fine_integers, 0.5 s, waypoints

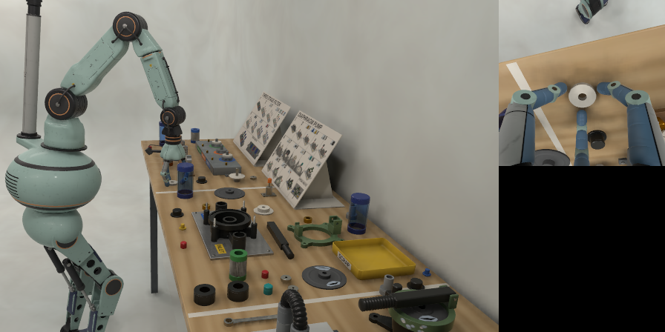R 234 -316 15, 0 0 -100, 94 33 0, 53, tips 0 -34 147, 30 17 147, -30 17 146. Base. Camera -811 -1753 641, 68 67 -30, 71 -70 5
23431,-31606,1465,-18168,-25591,-39,5306,0,-3441,14666,3015,1747,14651,-2982,1700,14635,0,0,0

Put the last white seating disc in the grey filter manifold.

23405,-31589,1285,-18166,-25553,-25,4081,0,-2597,14666,2426,1389,14648,-2479,1447,14645,7,-16,-1
